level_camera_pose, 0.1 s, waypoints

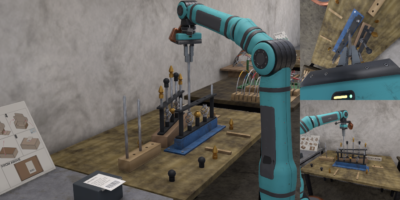R 173 237 1779, 0 100 0, -98 0 -20, 11. Base. Camera 1410, -1 23 97, 100 3 0
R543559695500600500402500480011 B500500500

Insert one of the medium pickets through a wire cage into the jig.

R543570695500600500402500480000 B500501500
